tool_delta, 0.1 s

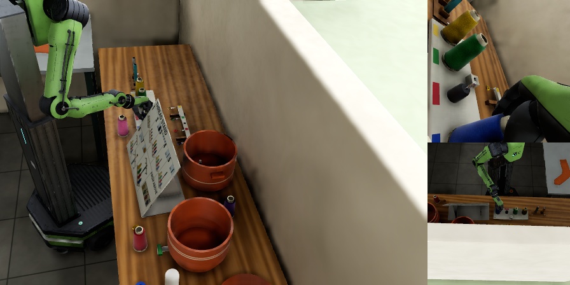R -211 1214 1443, 41 91 -1, 44 -19 88, 35, tips 14 20 124, 23 70 125, 6 70 125, -10 43 56. Camera 1316, 6 69 72, 100 -9 0

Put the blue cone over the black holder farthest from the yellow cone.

R500499502500501500501t500499500i500501500m500501500r500500500
